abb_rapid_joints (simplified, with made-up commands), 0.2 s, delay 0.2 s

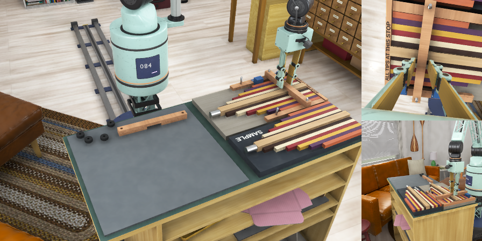R joints -39 42 107 -1 32 35, 616 470 77, 0 0 -100, 8 -100 0, 37. Torso joints 100. Camera 1735 -456 927, -74 29 -61, 37 93 0
MoveAbsJ [-38.9,41.7,106.7,-0.5,31.5,35.0], v10, fine, tool0;
g_MoveTo 37.0;
Set_torso [99.6];

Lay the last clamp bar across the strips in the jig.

MoveAbsJ [-37.5,39.2,107.9,-0.5,32.8,30.6], v150, fine, tool0;
